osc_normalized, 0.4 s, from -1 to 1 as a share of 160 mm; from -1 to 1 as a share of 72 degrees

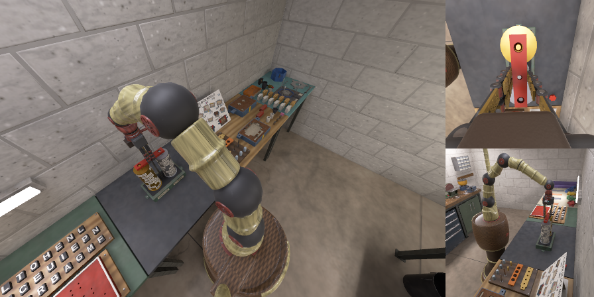R 626 38 303, -1 0 -100, 100 -1 -1, 31. Base. Camera 27 134 961, 40 -48 -79, -77 -64 0

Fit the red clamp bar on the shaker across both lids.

[-0.003, 0.001, -0.059, 0.000, 0.000, 0.000, 0.73, 0.000, 0.000, 0.000]
